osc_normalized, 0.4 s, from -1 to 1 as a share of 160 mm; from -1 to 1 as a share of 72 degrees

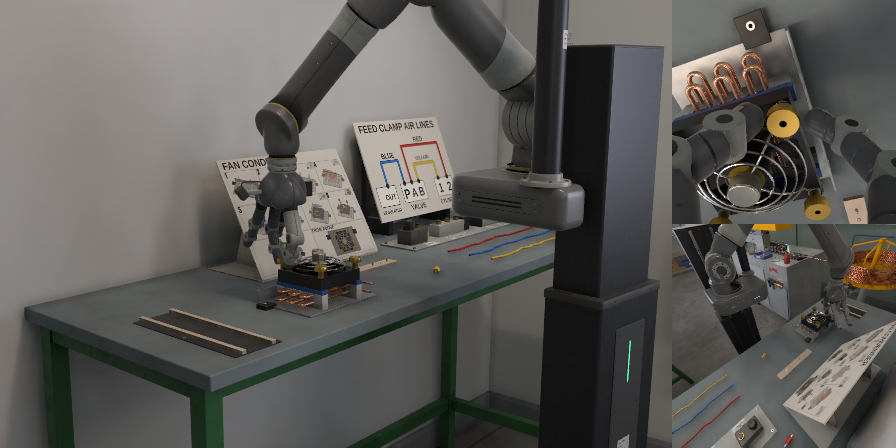R 399 396 97, 0 0 -100, 97 -26 0, 29, tips 0 -27 176, 30 121 160, 0 25 178, -30 123 159. Base. Camera -866 1416 466, 72 -67 -18, -68 -73 0

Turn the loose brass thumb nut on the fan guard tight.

[0.001, 0.002, -0.002, 0.001, 0.001, 0.046, 0.64, 0.000, 0.014, 0.000, 0.000, 0.001, -0.001, 0.000, -0.010, 0.001, 0.000, 0.009, -0.011, 0.000, 0.000, 0.000]
